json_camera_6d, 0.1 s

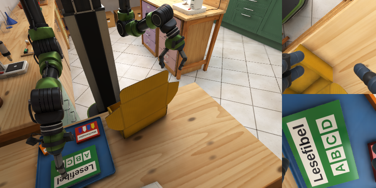R -276 227 561, -4 72 69, -20 -68 70, 119, tips 0 -67 148, 12 69 148, -12 70 148. L 155 -142 768, -2 82 57, 94 21 -27, 70, tips 0 44 145, 12 -43 147, -12 -43 147. Base. Camera 1407, -5 -72 -69
{"right": {"position": [-0.276, 0.227, 0.561], "rotation": [-0.980, 0.108, -0.168, -0.196, -0.683, 0.703], "gripper": 0.119, "thumb": [0.000, -0.067, 0.148], "index": [0.012, 0.069, 0.148], "middle": [-0.012, 0.070, 0.148]}, "left": {"position": [0.155, -0.142, 0.768], "rotation": [0.342, -0.526, 0.778, 0.939, 0.210, -0.271], "gripper": 0.070, "thumb": [0.000, 0.044, 0.145], "index": [0.012, -0.043, 0.147], "middle": [-0.012, -0.043, 0.147]}, "base": [0.000, 0.000, 0.000]}

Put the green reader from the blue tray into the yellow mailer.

{"right": {"position": [-0.263, 0.241, 0.560], "rotation": [-0.964, 0.143, -0.222, -0.260, -0.667, 0.699], "gripper": 0.126, "thumb": [0.000, -0.076, 0.145], "index": [0.012, 0.075, 0.146], "middle": [-0.012, 0.075, 0.146]}, "left": {"position": [0.155, -0.142, 0.768], "rotation": [0.342, -0.526, 0.779, 0.939, 0.210, -0.271], "gripper": 0.069, "thumb": [0.000, 0.044, 0.145], "index": [0.012, -0.042, 0.147], "middle": [-0.012, -0.043, 0.147]}, "base": [0.000, 0.000, 0.000]}
